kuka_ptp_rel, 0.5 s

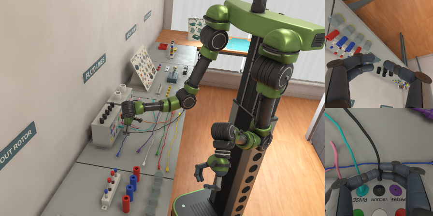R joints 4 12 80 -39 -102 -71, 528 -322 894, 8 -3 -100, 44 90 0, 2, tips 0 -8 125, 12 10 130, -12 12 131. L joints 15 -17 142 -30 -97 -95, 399 337 1088, 47 -6 -88, -16 97 -15, 17, tips 0 18 129, 12 -16 130, -12 -16 130. Torso joints 758. Base. Camera 865 930 1895, -35 -77 -53, -93 37 7

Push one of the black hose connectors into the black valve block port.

R: PTP_REL {A1 0.17, A2 0.11, A3 -0.38, A4 0.11, A5 0.30, A6 0.61}
R: GRIP(0.0)
L: PTP_REL {A1 -0.06, A2 0.03, A3 -0.03, A4 -0.04, A5 -0.03, A6 0.03}
L: GRIP(17.6)
